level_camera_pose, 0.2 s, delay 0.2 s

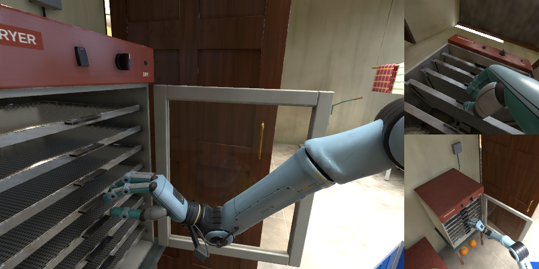R -187 281 408, -98 15 -10, -15 -99 -1, 20, tips 19 38 148, 27 77 151, 5 74 149, -14 73 145, -33 71 130. Camera 1323, 1 27 96, 100 -3 0
R453570352402515490485401499020t500500500i500500500m500500500r500500500l500500500

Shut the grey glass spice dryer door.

R479556351406534493465406500022t499498500i498498499m500501500r500503500l500508500
